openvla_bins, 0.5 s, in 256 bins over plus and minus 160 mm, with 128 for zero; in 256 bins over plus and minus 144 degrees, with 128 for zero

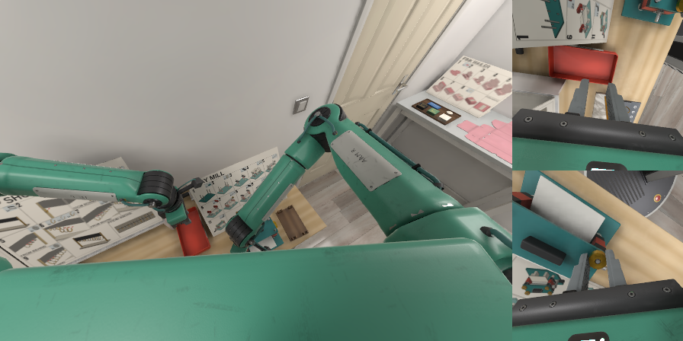R -44 295 667, 0 58 81, -36 76 -54, 24. L -245 163 597, 2 57 82, 46 73 -52, 26. Base. Camera 839, 0 -58 -82

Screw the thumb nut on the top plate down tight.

128 128 128 128 159 172 0 128 128 128 128 128 128 61 128 128 128
